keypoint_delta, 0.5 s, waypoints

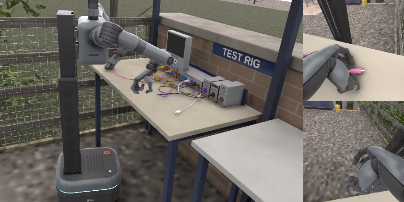R -8 578 1364, 15 88 -45, -99 15 -4, 18, tips 17 23 108, 26 71 109, 6 44 75, -13 40 67. L -305 728 2208, -38 88 27, 33 -15 93, 13, tips 17 -26 108, 26 -67 109, 6 -44 75, -13 -40 67. Base. Camera 1568, 3 41 91, 100 -7 0

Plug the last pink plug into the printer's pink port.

R500500500505499500496501500t500500500i500500500m500500500r500500500 L500502500498500493503498507t500495500i499505500m500500500r500500500 B500500500
